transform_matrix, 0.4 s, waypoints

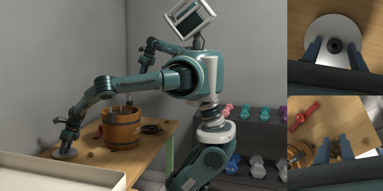R 411 -297 332, 34 -5 -94, -30 -95 -6, 22. L 623 251 31, 37 1 -93, 5 -100 0, 55. Base. Camera -225 1428 634, 33 -91 -23, -94 -34 -1
right matrix: 0.891 -0.302 0.338 0.411 -0.304 -0.952 -0.049 -0.297 0.337 -0.059 -0.940 0.332; gripper: 0.022
left matrix: 0.926 0.050 0.374 0.623 0.048 -0.999 0.015 0.251 0.374 0.004 -0.927 0.031; gripper: 0.055
base: 0.000 0.000 0.000

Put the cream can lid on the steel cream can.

right matrix: 0.891 -0.302 0.338 0.411 -0.304 -0.951 -0.049 -0.297 0.337 -0.059 -0.940 0.332
left matrix: 0.926 0.050 0.373 0.623 0.048 -0.999 0.015 0.251 0.374 0.004 -0.928 0.031; gripper: 0.000
